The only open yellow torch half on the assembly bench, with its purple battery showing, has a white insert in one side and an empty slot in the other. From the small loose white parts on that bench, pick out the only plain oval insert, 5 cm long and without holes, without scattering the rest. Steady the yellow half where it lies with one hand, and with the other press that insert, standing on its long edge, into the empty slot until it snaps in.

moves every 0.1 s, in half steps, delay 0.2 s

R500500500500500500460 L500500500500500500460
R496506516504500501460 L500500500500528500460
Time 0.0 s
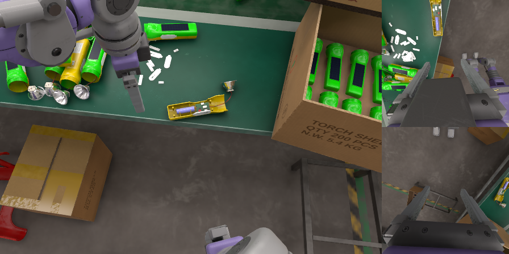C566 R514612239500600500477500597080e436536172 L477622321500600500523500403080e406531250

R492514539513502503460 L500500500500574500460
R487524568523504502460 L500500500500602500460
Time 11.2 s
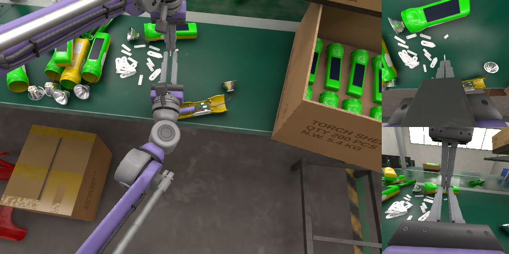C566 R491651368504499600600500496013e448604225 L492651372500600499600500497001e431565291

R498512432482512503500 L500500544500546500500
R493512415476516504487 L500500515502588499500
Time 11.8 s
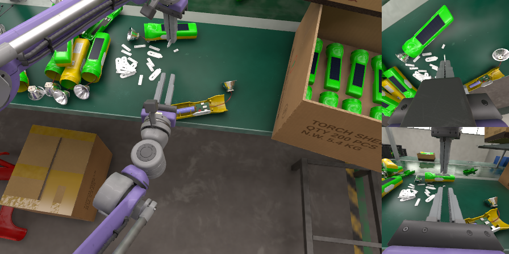C566 R490653349514517598599502485008e447581218 L492650380500600500584500446001e432573296

R498520424471518506500 L511502478501568498500
R502522446472518505500 L523502454501530498500
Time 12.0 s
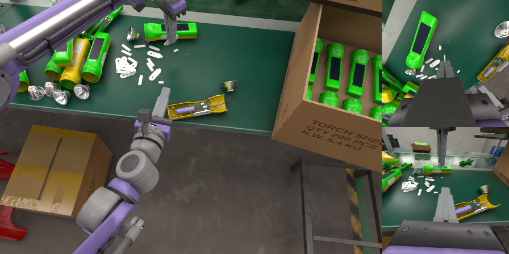C566 R489655339520527594598502478000e446572214 L492651380500600499556499417001e432573296

R511526487476516504500 L535506430503514495500
R517526518483512505500 L543510416502512493500
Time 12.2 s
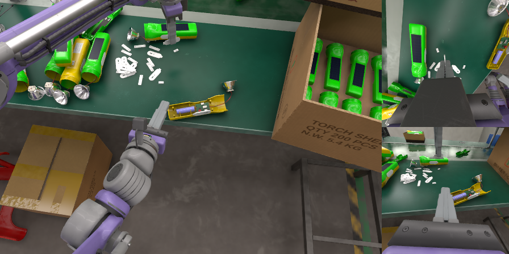C566 R489657330526537589596502472000e444566211 L493651378501600500530499405001e432571295

R512518522490506503500 L545512409502512493500
R505506511 L545516409501510496500
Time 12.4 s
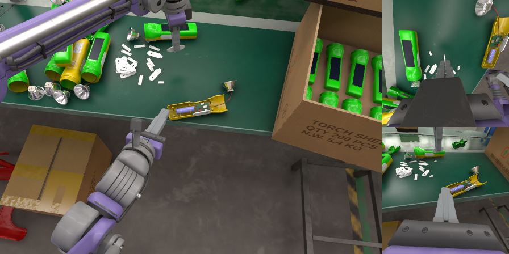C566 R490659328530546584594501466000e443564211 L496651371503600501525500403001e432566291

R501500502498502501500 L544524409501506498500
L541530414499502498500
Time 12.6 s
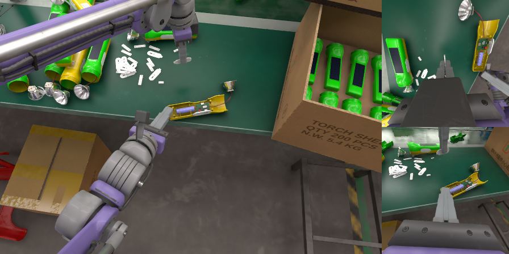C566 R491661331532549581593500463000e443566212 L501653361505600502520500402001e433561285

L532530429
L525524448
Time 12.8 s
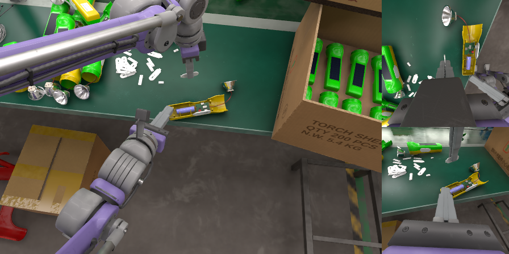C566 R491661331532550581593500463000e442566212 L506655351506600502518501402001e434558280

L515514471
L505506488
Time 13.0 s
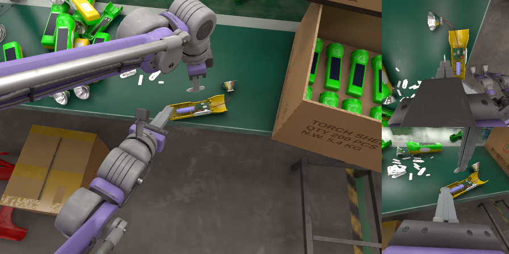C566 R491661331532550580593500463000e442566212 L510659343507600502517501402001e435557277

L501502498
hold
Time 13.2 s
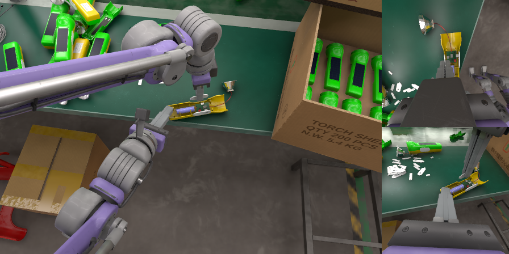C566 R491661331532550580593500462000e442566212 L511660339507600502517500402001e436557276

hold
hold
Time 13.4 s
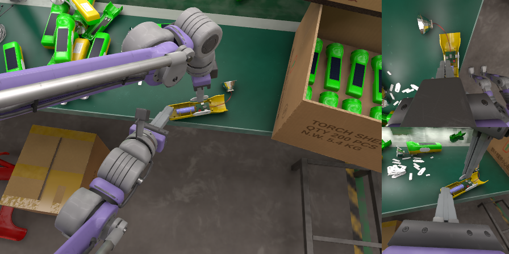C566 R491661331532550580593500462000e442566212 L512661339507600501518500402001e436557276

R499508504 L497504505500502500500
R500516508 L498508507
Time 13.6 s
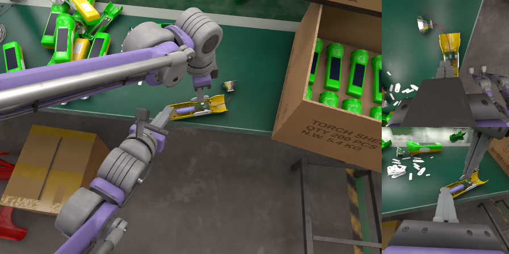C566 R491661331532550580593500462000e442566212 L512661339507600501517500402001e436557276

R500518506 L499510504499502498500
R501514502 L501508502
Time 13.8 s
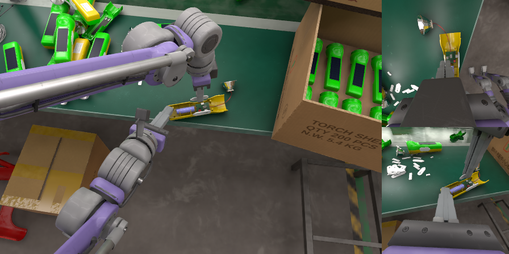C566 R491663331532550580593500463000e442567213 L511661339507600501517500401001e436557276

R500508500 L500506500
R499506498 L500504500
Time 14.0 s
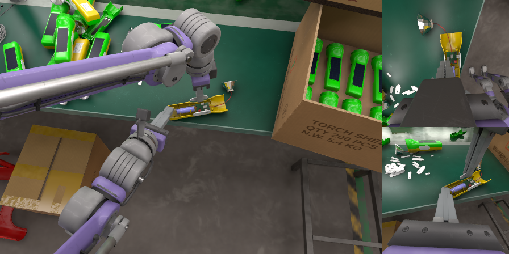C566 R491664332532550580593500462000e443568214 L511662340508600501516500401001e436558277

R500506500
R500506500498498501500
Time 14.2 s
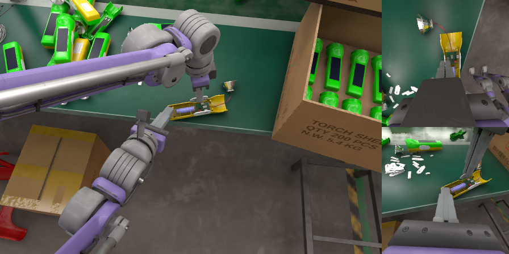C566 R491665332533549581593500462000e443569214 L511663339508600501516500401001e437558277

hold
hold
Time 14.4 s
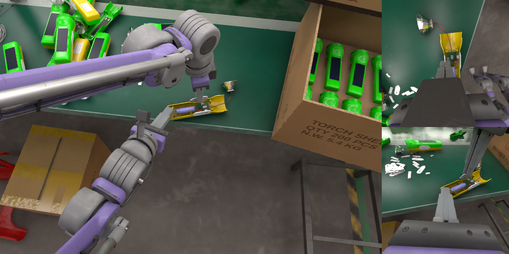C566 R491665332532549581593500463000e443569214 L511663340508600501516500401001e437558277

hold
L501504502
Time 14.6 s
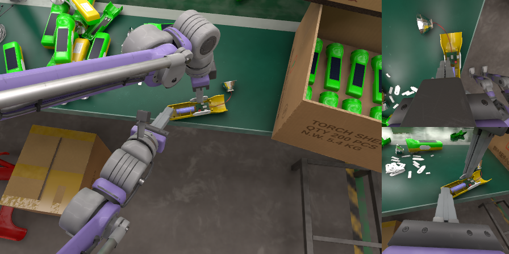C566 R491665332532549581593500463000e443569214 L511663340508600501516500401001e437558277

L499506502502498499500
L501506502
L502506499
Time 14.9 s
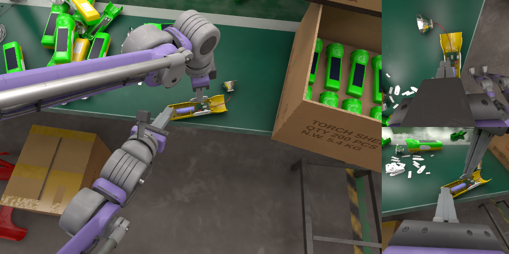C566 R491665332532549581593500463000e443569214 L511663340508600501516500401001e437558277

L502508501
L501510502
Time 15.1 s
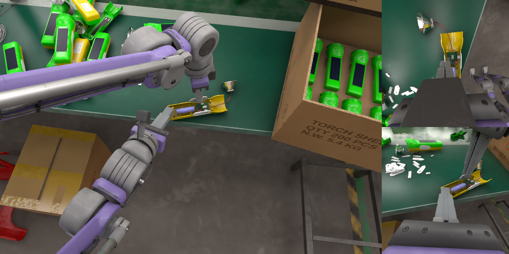C566 R491665332532549581593500463000e443569214 L511664340508600502517501401001e437558277

R501508502 L501512502
L500512500
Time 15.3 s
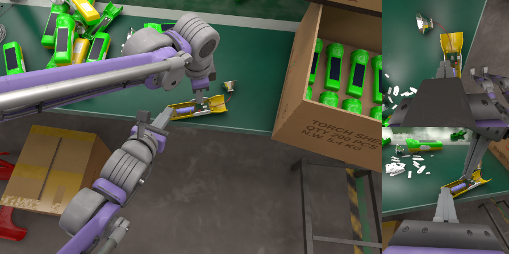C566 R491665332532549581593500463000e443569214 L511665340508600502517501401001e437559277

R501510502 L502516499
L502516499
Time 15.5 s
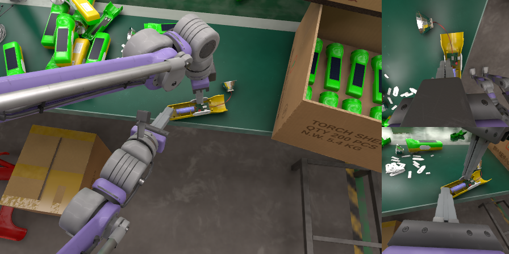C566 R491665332532549581593500463000e443569214 L511665340508600502517501401001e437559277

L502512501
R502506501 L502504501
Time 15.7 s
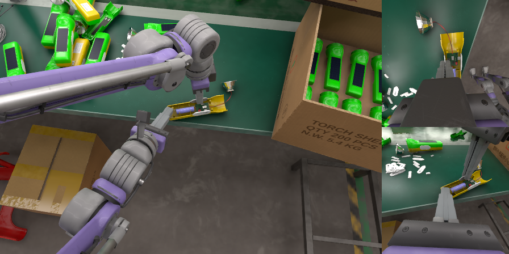C566 R491665332532549581593500463000e443569214 L511665340507600502517501401001e437559277

R502504501 L501496502
R502502501 L501490502
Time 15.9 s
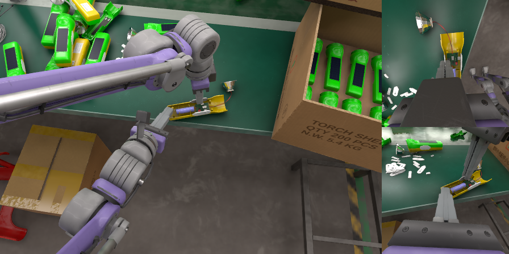C566 R491665332532549581593500463000e443569214 L511665340507600502517501401001e437559277

R500502500 L500488500
L500492500
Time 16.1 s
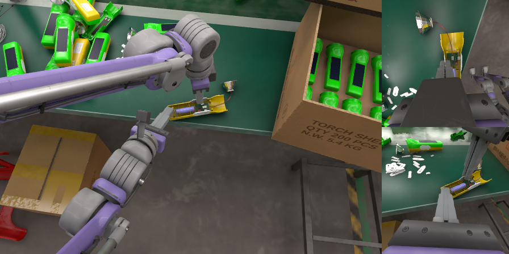C566 R491665332532549581593500463000e443569214 L511665340507600502517501401001e437559277

R500502500
hold
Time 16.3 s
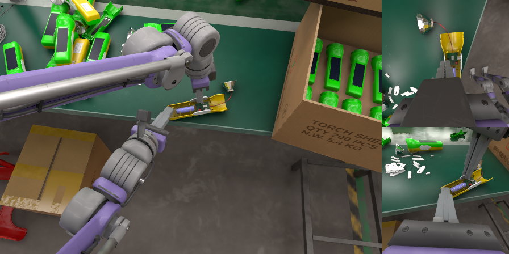C566 R491665332532550581593500463000e443569214 L511664340508600502517501401001e437558277

L500500500
hold
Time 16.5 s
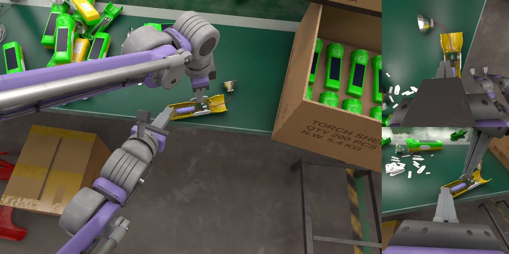C566 R491664332532550581593500463000e443569214 L511663340508600502517501401001e437558277

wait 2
R500504500 L500496500498500501500
R500506500 L498490501
L498490501
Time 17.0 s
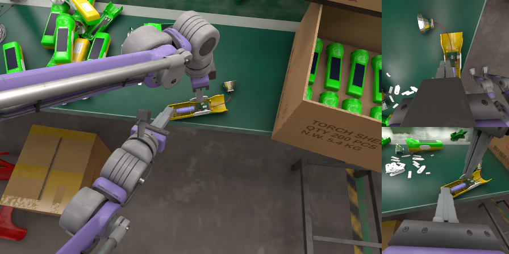C566 R491664332532550581593500463000e443569214 L511663340508600502517501401001e437558277

L500492500
L500500500
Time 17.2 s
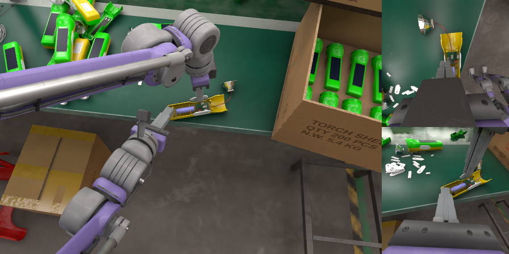C566 R491665332532550581593500463000e443569214 L511662340508600501517500401001e436558277

L500506500
L501512502
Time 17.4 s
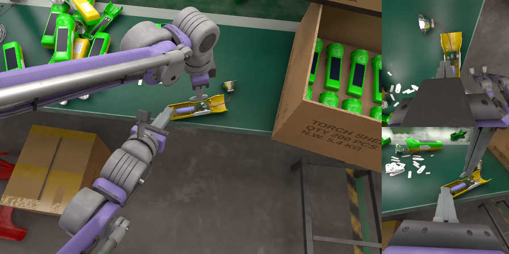C566 R491665332532549581593500463000e443569214 L511661340508600501517500401001e436557277

L502514501
L502512499
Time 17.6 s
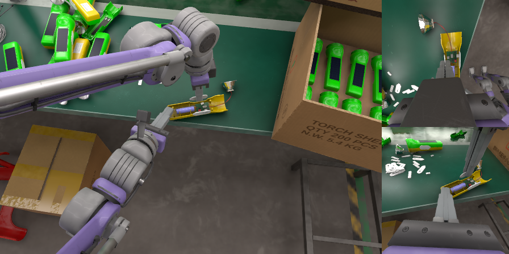C566 R491665332532549581593500463000e443569214 L511662340508600501517500401001e436557277

L502510499
L501510502
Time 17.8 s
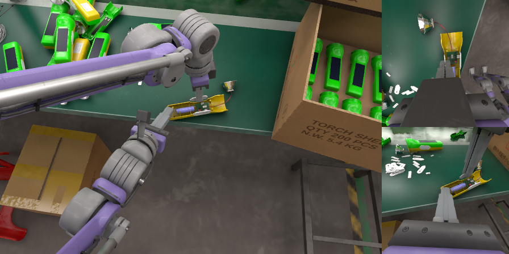C566 R491665332532549581593500463000e443569214 L511663340508600501517500401001e437558277

L501510502
R501508502 L500510500
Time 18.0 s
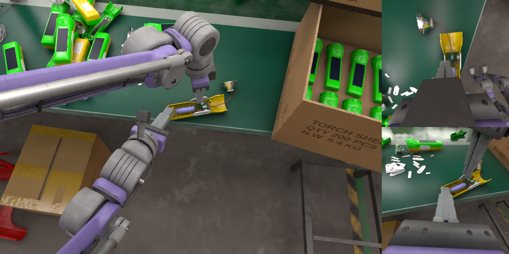C566 R491665332532549581593500463000e443569214 L511664340508600501517500401001e437559277

L500512500
R500510500 L502516499
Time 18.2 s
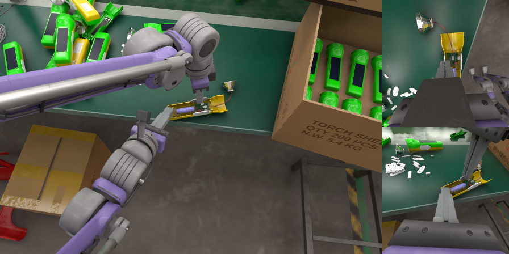C566 R491665332532549581593500463000e443569214 L511665340508600501517500401001e437559278

R502512501 L502520499
R502514501 L502522499
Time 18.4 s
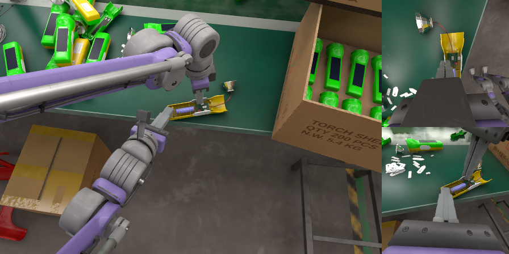C566 R491665332532549581593500463000e443569214 L511665340508600501517500401001e437559278

L502522501498502501500
hold
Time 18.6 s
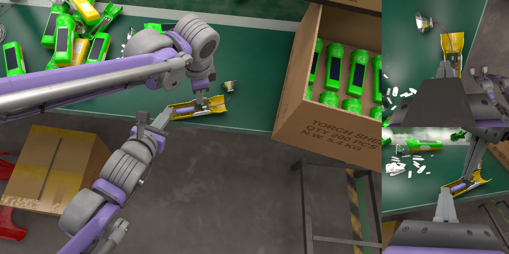C566 R491665332532549581593500463000e443569214 L511665340507600502517500401001e438559278

R501514504496500501500
hold
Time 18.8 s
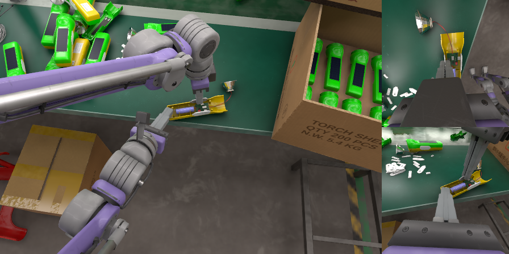C566 R491665331532549581593500463000e443569214 L511665340507600501516500401001e438560278

hold
R503510503 L502514501
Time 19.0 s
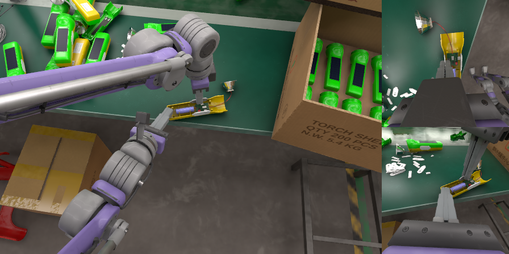C566 R491665331532548581593500463000e443569214 L511665340507600501516500401001e438560278

R503506503 L501506502
R503500503 L501500502
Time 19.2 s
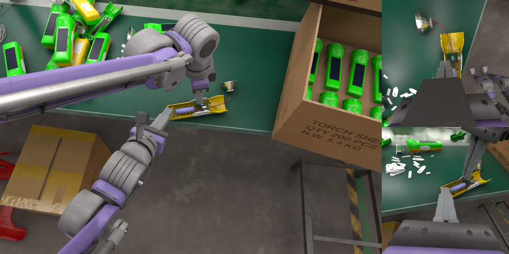C566 R491665331533548581593500463000e443569214 L511665340507600501516500401001e438560278

R503496503 L501496502
R501496502 L501492502
